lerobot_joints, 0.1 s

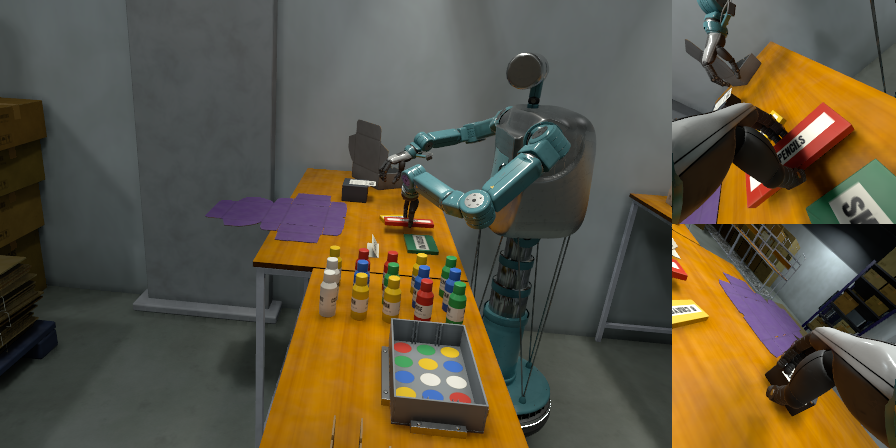R joints 35 70 -46 114 48 -36 26, 498 -295 108, 24 10 -96, 89 37 26, 30, tips 15 24 124, 21 69 125, 4 69 125. L joints 49 27 -57 97 71 -69 -35, 424 37 45, 0 0 -100, -5 100 0, 51, tips 15 -13 124, 21 -79 126, 4 -80 125. Torso joints 377. Base. Camera 585 1820 658, 6 -94 -34, -99 -8 6
{"right_j1.pos": 35.2, "right_j2.pos": 69.6, "right_j3.pos": -45.6, "right_j4.pos": 114.1, "right_j5.pos": 48.4, "right_j6.pos": -36.1, "right_j7.pos": 26.2, "right_grip.pos": 32, "right_thumb_x.pos": 15.0, "right_thumb_y.pos": 24.1, "right_thumb_z.pos": 124.2, "right_index_x.pos": 20.7, "right_index_y.pos": 69.3, "right_index_z.pos": 125.2, "right_middle_x.pos": 4.1, "right_middle_y.pos": 69.5, "right_middle_z.pos": 125.3, "left_j1.pos": 48.9, "left_j2.pos": 26.8, "left_j3.pos": -57.4, "left_j4.pos": 96.9, "left_j5.pos": 71.2, "left_j6.pos": -69.3, "left_j7.pos": -34.5, "left_grip.pos": 53, "left_thumb_x.pos": 15.3, "left_thumb_y.pos": -13.2, "left_thumb_z.pos": 124.5, "left_index_x.pos": 21.2, "left_index_y.pos": -79.1, "left_index_z.pos": 125.8, "left_middle_x.pos": 4.4, "left_middle_y.pos": -79.6, "left_middle_z.pos": 125.3, "t1.pos": 376.8, "forward.pos": 0.0, "left.pos": 0.0, "turn_left.pos": 0.0}

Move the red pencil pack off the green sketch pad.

{"right_j1.pos": 35.2, "right_j2.pos": 69.6, "right_j3.pos": -45.5, "right_j4.pos": 114.2, "right_j5.pos": 48.2, "right_j6.pos": -36.2, "right_j7.pos": 26.3, "right_grip.pos": 31, "right_thumb_x.pos": 15.1, "right_thumb_y.pos": 24.2, "right_thumb_z.pos": 124.2, "right_index_x.pos": 20.7, "right_index_y.pos": 69.4, "right_index_z.pos": 125.1, "right_middle_x.pos": 3.9, "right_middle_y.pos": 68.9, "right_middle_z.pos": 125.3, "left_j1.pos": 51.8, "left_j2.pos": 29.3, "left_j3.pos": -54.9, "left_j4.pos": 101.5, "left_j5.pos": 74.4, "left_j6.pos": -73.5, "left_j7.pos": -31.6, "left_grip.pos": 38, "left_thumb_x.pos": 15.4, "left_thumb_y.pos": -23.8, "left_thumb_z.pos": 123.6, "left_index_x.pos": 21.0, "left_index_y.pos": -72.6, "left_index_z.pos": 124.8, "left_middle_x.pos": 4.4, "left_middle_y.pos": -76.6, "left_middle_z.pos": 124.5, "t1.pos": 376.9, "forward.pos": 0.0, "left.pos": 0.0, "turn_left.pos": 0.0}
